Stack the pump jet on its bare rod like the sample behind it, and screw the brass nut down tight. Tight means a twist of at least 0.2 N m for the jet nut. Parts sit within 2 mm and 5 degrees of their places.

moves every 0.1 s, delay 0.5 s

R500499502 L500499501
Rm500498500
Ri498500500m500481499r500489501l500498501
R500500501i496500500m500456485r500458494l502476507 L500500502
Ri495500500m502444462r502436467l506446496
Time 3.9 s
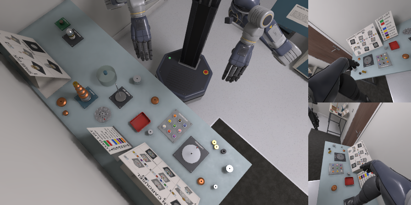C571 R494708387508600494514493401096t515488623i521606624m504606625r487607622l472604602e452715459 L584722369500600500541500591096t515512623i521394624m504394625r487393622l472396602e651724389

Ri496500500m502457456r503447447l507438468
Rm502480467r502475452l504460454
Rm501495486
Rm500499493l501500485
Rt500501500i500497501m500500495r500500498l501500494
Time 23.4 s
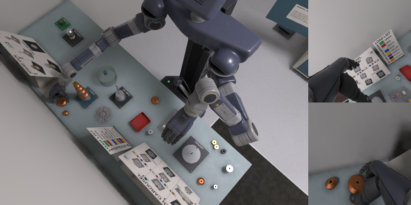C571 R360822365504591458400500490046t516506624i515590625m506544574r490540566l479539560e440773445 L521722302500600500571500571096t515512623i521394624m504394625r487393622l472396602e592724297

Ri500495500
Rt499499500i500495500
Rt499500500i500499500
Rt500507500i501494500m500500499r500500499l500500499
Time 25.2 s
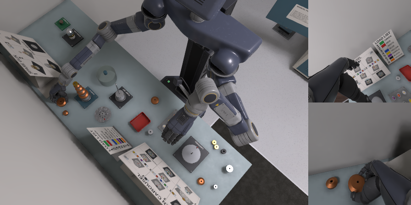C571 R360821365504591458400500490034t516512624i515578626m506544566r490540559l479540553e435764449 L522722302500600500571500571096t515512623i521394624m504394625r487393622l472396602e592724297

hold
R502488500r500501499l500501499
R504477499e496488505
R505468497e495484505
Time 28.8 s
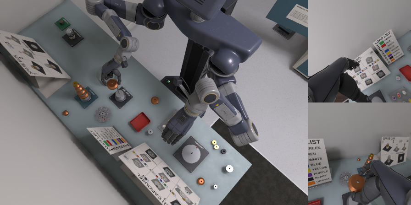C571 R449766372503590457400499491034t516512624i515578626m506545563r490543556l478542550e429722459 L522722302500600500571500571096t515512623i521394624m504394625r487393622l472396602e592724297

R501514502
R501514502
R501511501
R501511501
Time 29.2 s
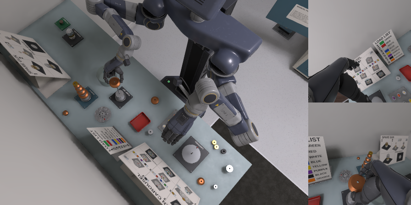C571 R450766372504591458400499490034t516512624i515578626m506545563r490543556l478542550e429722459 L521722302500600500571500571096t515512623i521394624m504394625r487393622l472396602e592724297

R501514501501500500500e499504498
R501522501e499508497
R501531501e499516497 Le499500500
R500538501e499521497 Le500499500
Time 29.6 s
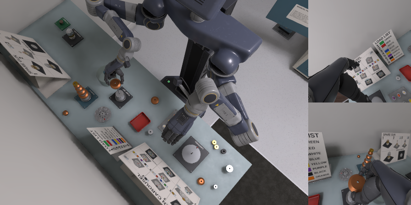C571 R450772373504590458400500490034t516512624i515578626m506545563r490543556l478542550e429725459 L522722302500600500571500571096t515512623i521394624m504394625r487393622l472396602e592724297

R500542501t502519498e500522497
R501542502e501523497
R501539502e502522497
R501531501e502518497
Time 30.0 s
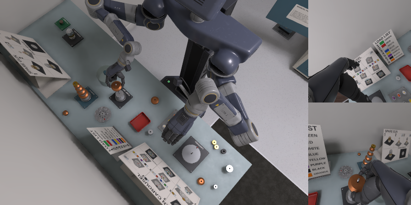C571 R450782373505591459400501490034t516512624i515578626m506545563r490543556l478542550e428730458 L522722302500600500571500571096t515512623i521394624m504394625r487393622l472396602e592724297

R501522501e502513497
R501511502e501506499
hold
hold
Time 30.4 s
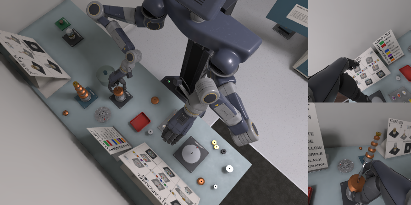C571 R450801373505591458400501490034t516512625i515578626m506545563r490543556l478542550e429740457 L522722302500600500571500571096t515512623i521394624m504394625r487393622l472396602e592724297

hold
R500500501 Lm500501500
Li498500500m500515500r500508501l500501501
Li496500500m500547485r500538496l502520507
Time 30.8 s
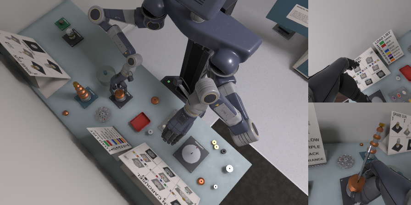C571 R450807373504591458400500490034t516512625i516578626m506545563r490543556l478542550e429743457 L522722302500600500571500571096t515512623i521394624m504394625r487393622l472396602e592724297

Li495500500m501556465r502563471l505552499
Li496500500m502544453r502555450l507563472
Lm502519463r502529451l505544452
Lr501506471l502515459
Ll500500480
Lm500500498r501499497
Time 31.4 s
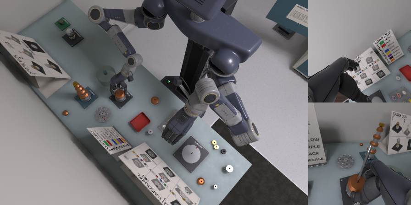C571 R450807373505591458400500490034t516512625i516578626m506545563r490543556l478542550e429743457 L522722302500600500571500571087t515512623i518395624m504426620r487417622l473407607e592724297

Rt501510499i500491499 Lm500500499r500500498l501500498
Rt500501500i500499500
R500499501t500498500i500502500
Rt500497500i500503500
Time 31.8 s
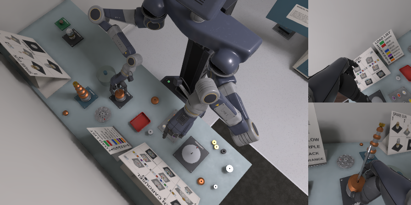C571 R450807373504591458400500490034t516512625i516578626m506545563r490543556l478542550e429743457 L522722302500600500571500571072t515512623i515395624m506456576r490460568l478461563e592724297

R500493504t500497500i500504500
R500484508t499493500i500508500m500499503r500499502l500499501
R500474512t499495500i500508500m500499506r500500504l501497503e500482515
R499466516r500499504l500498504e502474519
R497459517m500500506r500497504l501498506e504469525
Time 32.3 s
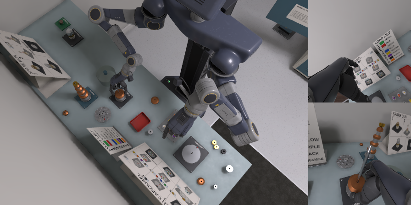C571 R450807373505591459400501490038t516510625i516580626m506545563r490543556l478542550e429743457 L522722302500600500571500571072t515512623i515395624m506456574r490460566l479461560e592724297

R493456515m500500506r500497504e509466529
R487456509500501500500r500500503l501500504e510468524
R479458499501503500500m500500503r500501503l500500502e507472513
R474462491501504500500r500500502l500500502e504477503
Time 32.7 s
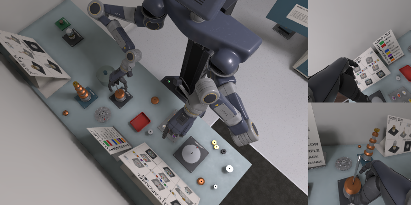C571 R449796378504591458400501490047t516504625i515589626m506544568r490543559l478540553e429736463 L522722302500600500571500571072t515512623i515395624m506456574r490460566l479461560e592724297

R470465485501504500500r500500502e499490497
R467469483501504500500e496502490
R464474482502504500500r500500501
R462479481502504500500
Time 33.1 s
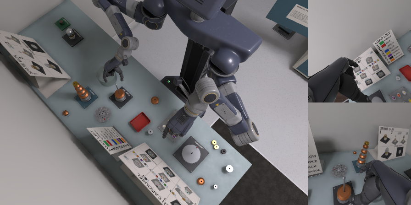C571 R443777381503591459400500493048t515504625i515589626m506543573r490541563l479539558e433722473 L522722302500600500571500571072t515512623i515395624m506456574r490460566l479461560e592724297

R460483480501504501500e492509479
R459488479501504501500e492510477
R458492479501504500500e494502477
R458493479501504501500e495500476
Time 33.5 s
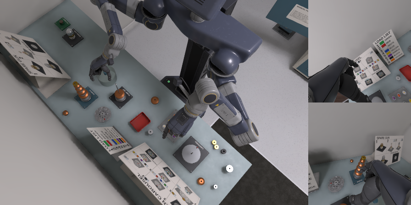C571 R428764374501592461400501499048t515504625i515589626m506543574r490541565l478539559e432719469 L521722302500600500571500571072t515512623i515395624m506456574r490460566l479461560e592724297

R458495479501504501500e496499474
R460497480501504501500e497499473
R464498483501503501500e498499475
R475499488500502501500
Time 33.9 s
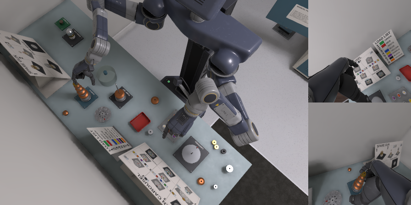C571 R409758364500593464400501505048t515504625i515589626m506543574r490541566l479539559e429720460 L521722302500600500571500571072t515512623i515395624m506456574r490460566l479461560e592724297

R489499495
hold
hold
hold
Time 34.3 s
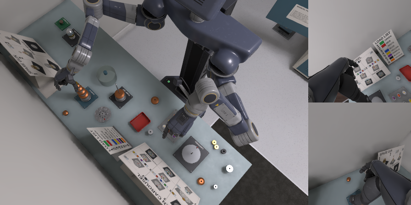C571 R391756355498594466400501510048t515504625i515589626m506543574r490541566l479539559e428720448 L522722302500600500571500571072t515512623i515395624m506456574r490460566l479461560e592724297

L501500500
L503503494500497501500
L508508486500492502500
L515514477500487503500
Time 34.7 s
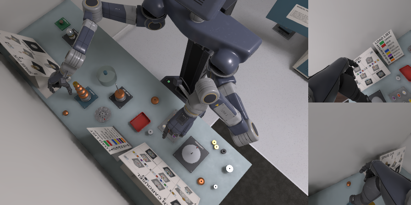C571 R388756354497594466401500511048t515504625i515589626m506543574r490541566l479539559e428720447 L522722302500600500571500571072t515512623i515395624m506456574r490460566l479461560e592724297

L522519468500483504500
L530525462499479505500
L538529458498475506500
L546533458497472507500
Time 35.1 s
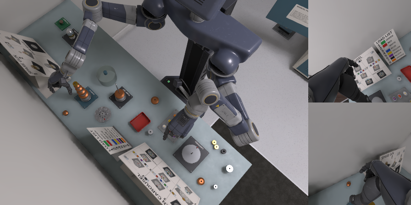C571 R388756354497594465401500511048t515504625i515589626m506543574r490541566l479539559e428720447 L523724299499600500566500575072t515512623i515395624m506456574r490460566l479461560e594726297

L553535461496470507500
L560536467495469506500
L564535475494470506500
L565533483494470506500
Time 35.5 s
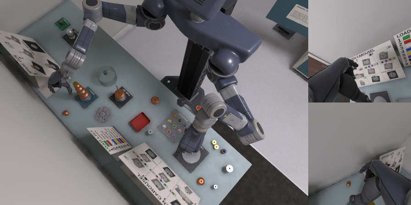C571 R388756354497594465401500511048t515504625i515589626m506543574r490541566l479539559e428720447 L535735282491600498539505592072t515512623i515395624m506456574r490460566l479461560e607739302

L563531490493471505500
L559527497493473504500
L554522504493475503500
L547518508493478502500
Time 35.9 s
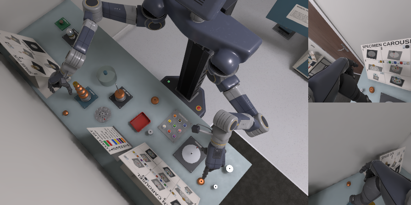C571 R388756354497594465401500511048t515504625i515589626m506543574r490541566l479539559e428720447 L561751266484598486493513599072t515512623i515395624m506456574r490460566l479461560e621759317

L539514509494482502500
L530510509495486502500
L522507509496489501500
L513504506497493500500
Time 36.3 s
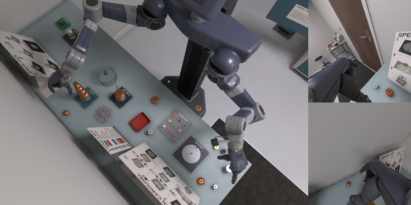C571 R388756354496594465401500511048t515504625i515589626m506543574r490541566l479539559e428720446 L587763263486594470453521586072t515512623i515395624m506456574r490460566l479461560e626776336

L506501503499497500500
hold
hold
hold
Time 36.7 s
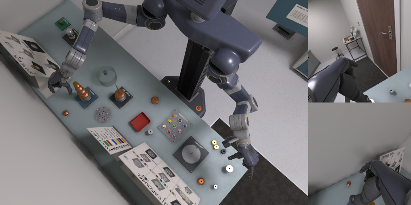C571 R388756354496594465401500511048t515504625i515589626m506543574r490541566l479539559e428720446 L601768266492591460434525571072t515512623i515395624m506456574r490460566l479461560e623785348

hold
hold
L501499502
hold
hold
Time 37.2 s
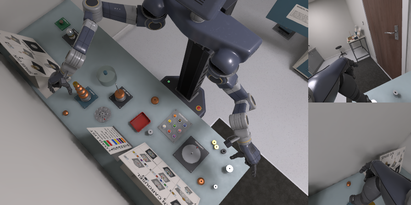C571 R388756354496594465401500511048t515504625i515589626m506543574r490541566l479539559e428720446 L603769267493591459432526569072t515512623i515395624m506456574r490460566l479461560e623786349

L501501501500499500500t500499500i500503501
L500510501500494502500t500491502i500514502e488510499
L500521501501488505500t500489501i500516501e475518500
L500526500501485506500t500485501i500514501e470520501
L500527500501484506500t500488500i500509500e470519502
L500528501501484506500t500490500e468518503
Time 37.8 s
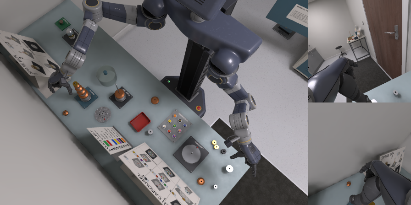C571 R388756354496594465401500511048t515504625i515589626m506543574r490541566l479539559e428720446 L603769267493591459432526568071t515512623i515395624m506456574r490460566l479461560e623786349

L500530501501484506500t500492500i500511499m500500499l500500499e466517505
L501532501502484506500t500498500i500501500m500501500l500499500e470514506
L501532501502484506500t500487499i500511499m500500499r500499499l500500499
L500533501501484505500t499500500i500496500m500500501r500499500l500500501
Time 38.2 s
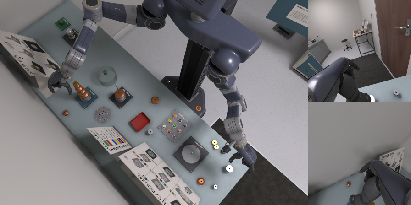C571 R388756354496594465401500511048t515504625i515589626m506543574r490541566l479539559e428720446 L603780267494591459417518553047t515497625i515413626m506456574r490460566l479461560e611794350

L500534500501485505500t500501500
L500532500501486506500t500506500r500500501
L501527501501488505500
L501515501501493503500
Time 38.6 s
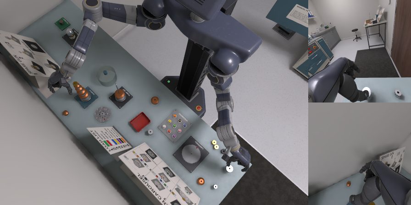C571 R388756354496594465401500511048t515504625i515589626m506543574r490541566l479539559e428720446 L603794267495592460405509531036t515489625i515420626m506457574r490460566l479461559e598800353

L501504501
hold
hold
L500510501t500494500i500505500
